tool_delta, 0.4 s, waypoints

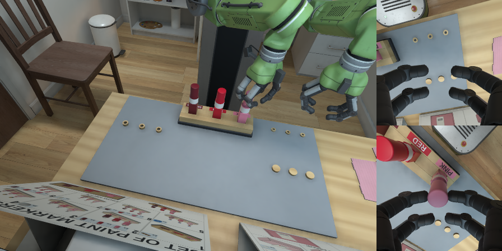R 217 436 482, -2 100 0, 86 2 51, 23, tips 19 -21 131, 18 19 131, -18 15 130, -18 -15 130. L 379 411 418, 0 100 0, 89 0 -45, 30, tips 18 23 131, 18 -23 131, -18 -23 131, -18 23 131. Base. Camera 1326, 3 76 65, 100 -4 0

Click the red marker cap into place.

R500500509500500500503t500498500i500502500m500502500r500498500 L500500499500500500501t500500500i500500501m500500500r500500500 B500500500
